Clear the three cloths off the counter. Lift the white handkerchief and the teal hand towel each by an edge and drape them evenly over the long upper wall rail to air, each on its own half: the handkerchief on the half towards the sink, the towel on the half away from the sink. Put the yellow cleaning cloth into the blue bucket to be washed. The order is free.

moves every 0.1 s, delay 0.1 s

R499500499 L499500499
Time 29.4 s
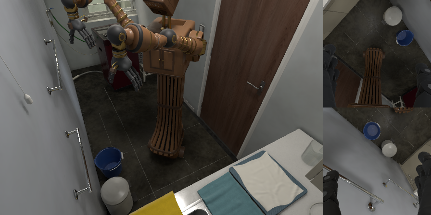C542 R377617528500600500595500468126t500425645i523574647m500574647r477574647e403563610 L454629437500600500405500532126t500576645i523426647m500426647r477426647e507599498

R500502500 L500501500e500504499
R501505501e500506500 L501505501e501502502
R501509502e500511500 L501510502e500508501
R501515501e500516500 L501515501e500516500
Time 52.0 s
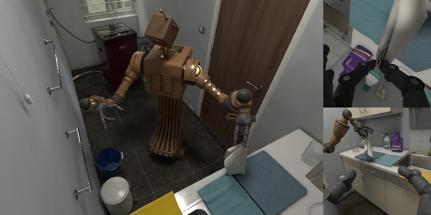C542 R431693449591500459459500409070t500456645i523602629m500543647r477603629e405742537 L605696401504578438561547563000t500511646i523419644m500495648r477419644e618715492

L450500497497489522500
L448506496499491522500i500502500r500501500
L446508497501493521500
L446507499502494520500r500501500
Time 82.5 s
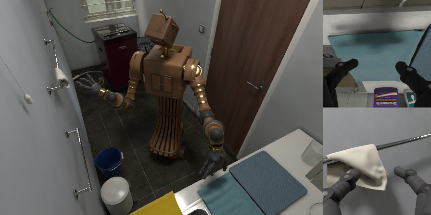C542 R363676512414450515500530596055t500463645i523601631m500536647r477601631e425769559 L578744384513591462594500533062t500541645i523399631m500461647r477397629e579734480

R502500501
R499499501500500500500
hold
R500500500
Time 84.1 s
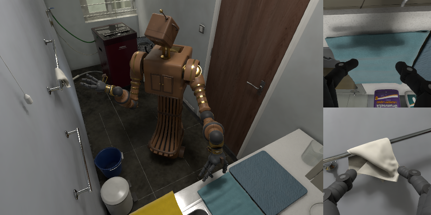C542 R370675508411457486474525593069t500456645i523601631m500542647r477601631e434771560 L578748382513591462594500533062t500541645i523399631m500461647r477397629e579734481

R517504474507478497500 L500508497
R515510465509479496500 L500508497
R516513461510479497500 L500508497
R518514460510478498500 L501508497
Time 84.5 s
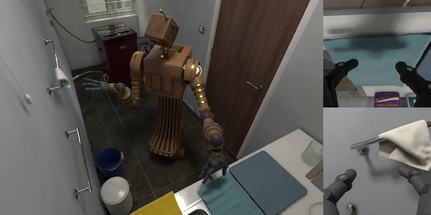C542 R377677494419465453445517582069t500455645i523601631m500542647r477601631e437773562 L578752381513591462594500533062t500541645i523399631m500461647r477397629e578735481

R522513461510478498500 L500508497
R525511463510477499500 L500507498
R529511464509477500500 L500507498
R531511463509477501500 L501508497
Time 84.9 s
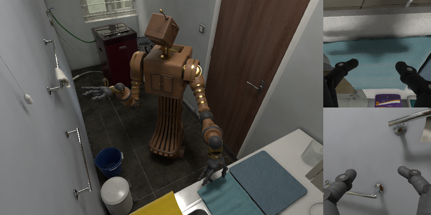C542 R388683477439475424421508561070t500455645i523601631m500542647r477601631e436772562 L578756380513591462594500533062t500541645i523399631m500461647r477397629e577735481

R533510464509476501500 L501509497
R534510467509476502500 L501508498
R535510470508476503500 L500503499
R535510473508475503500
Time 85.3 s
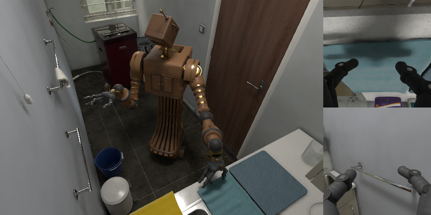C542 R404688461470485406405499530070t500455645i523601631m500542647r477601631e434771558 L578760378513591462594500533062t500541645i523399631m500461647r477397629e577736481

R535510475508475502500
R533511477507475503500 L499500500
R532511479507475503500
R530511482507474503500
